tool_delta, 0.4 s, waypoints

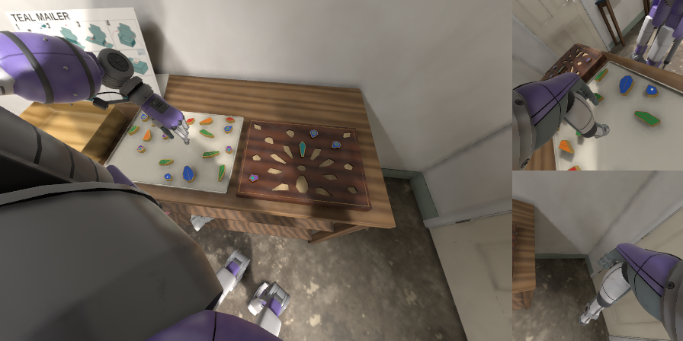R 478 176 -31, 0 100 1, 73 -1 68, 96, tips 15 -12 123, 21 106 124, 4 106 125, -13 107 122. L -255 444 357, 0 100 0, -92 0 39, 28, tips 15 -17 124, 15 -77 125, 6 -43 74, -10 -40 66. Base. Head 37 62. Camera 518, 0 88 47, 100 0 0

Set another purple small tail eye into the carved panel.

R500500500 L556631516499501498501t500499500i500500500m500500500r500500499 E499500
